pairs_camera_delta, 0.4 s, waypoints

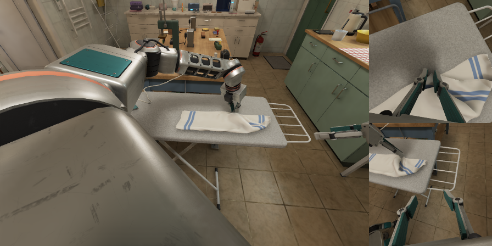R 520 36 572, -22 14 96, 94 -23 25, 72. L 264 -71 839, 29 50 81, 72 44 -53, 17. Camera 1431, 0 -72 -69

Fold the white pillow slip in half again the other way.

R: position x=+0 y=+0 z=+0 | L: position x=-7 y=-2 z=+7 rotation rx=+0.0 ry=-0.4 rz=+0.4 grip=-9
